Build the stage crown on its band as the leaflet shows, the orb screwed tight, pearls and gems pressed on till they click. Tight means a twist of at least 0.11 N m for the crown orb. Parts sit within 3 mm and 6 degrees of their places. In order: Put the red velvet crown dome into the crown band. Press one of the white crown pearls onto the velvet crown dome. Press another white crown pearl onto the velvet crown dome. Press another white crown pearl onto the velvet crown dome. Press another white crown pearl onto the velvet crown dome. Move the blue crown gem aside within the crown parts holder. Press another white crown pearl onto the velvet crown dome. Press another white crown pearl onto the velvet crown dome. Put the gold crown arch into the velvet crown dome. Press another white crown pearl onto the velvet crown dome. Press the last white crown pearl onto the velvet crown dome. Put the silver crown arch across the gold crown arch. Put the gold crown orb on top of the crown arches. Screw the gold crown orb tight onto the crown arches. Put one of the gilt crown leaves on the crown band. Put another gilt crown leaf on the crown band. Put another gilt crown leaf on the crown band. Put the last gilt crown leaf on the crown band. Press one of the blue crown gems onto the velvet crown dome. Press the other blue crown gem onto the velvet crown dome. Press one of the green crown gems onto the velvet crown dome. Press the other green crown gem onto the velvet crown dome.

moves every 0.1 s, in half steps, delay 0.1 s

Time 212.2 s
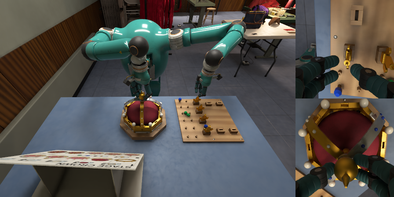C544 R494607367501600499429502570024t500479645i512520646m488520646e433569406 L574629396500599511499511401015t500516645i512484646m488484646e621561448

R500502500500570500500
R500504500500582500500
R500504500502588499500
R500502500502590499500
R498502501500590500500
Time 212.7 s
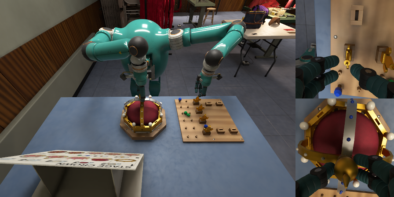C544 R494607367501600499491501600024t500479645i512520646m488520646e433569406 L574629396500599511499511401015t500516645i512484646m488484646e621561447

R498502501500590500500
R498504501499590498500
R500504500499590498500
R498502501502588499500
R498502501502588499500
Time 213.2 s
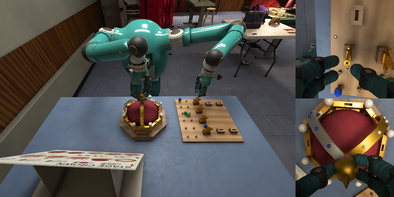C544 R494607367501600498568501573024t500480645i512520646m488520646e433571406 L574629396500599511499511401015t500516645i512484646m488484646e621561448

R500502500500590500500
R500502500500590500500
R500502500500588500500
R500502500499588498500
R500502500499588498500
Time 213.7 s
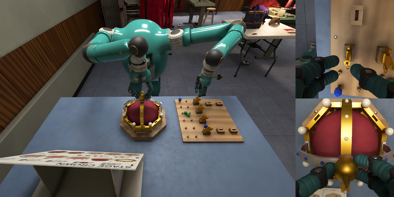C544 R494607368500600498600500499024t500480645i512520646m488520646e433572406 L574629396500599511499511401015t500516645i512484646m488484646e621561448

R498502501502590499500
R501504502502590499500
R501504502500588500500
R501502502500588500500
R501502502499588498500
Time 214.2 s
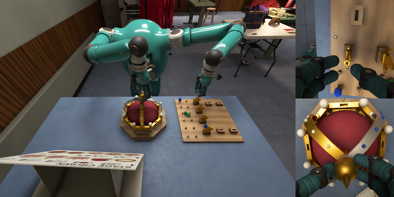C544 R494607368500600498566499425023t500480645i512520646m488520646e434573406 L574629396500599511499511401015t500516645i512484646m488484646e621561448

R500504500499588498500
R500504500500590500500
R503502501502590499500
R503502501502588499500
R500504500500588500500
